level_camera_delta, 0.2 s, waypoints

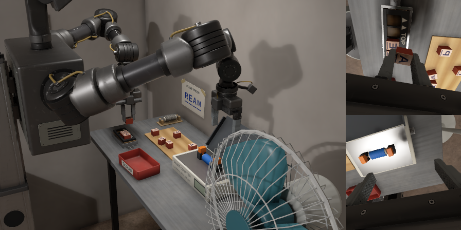R 170 572 1183, 0 100 0, 44 0 -90, 110. L -188 706 1568, 1 100 0, 94 0 35, 29. Camera 816, 0 40 91, 100 0 0

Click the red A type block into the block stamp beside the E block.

R501500499 L473513507500484501471
